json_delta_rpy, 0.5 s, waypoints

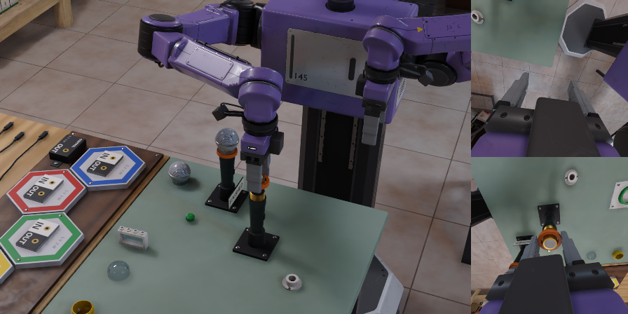R 502 -24 184, 0 0 -100, 100 7 0, 45. L 301 160 232, 0 -1 -100, -100 -4 0, 80. Camera 1642 399 1118, -75 -31 -59, -39 92 0

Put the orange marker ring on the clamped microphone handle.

{"right": {"position": {"x": 0.2, "y": 0.3, "z": -32.7}, "rotation": {"roll": 0.1, "pitch": 0.0, "yaw": 0.0}, "grip": 0.45}, "left": {"position": {"x": 0.1, "y": 0.0, "z": -0.1}}}
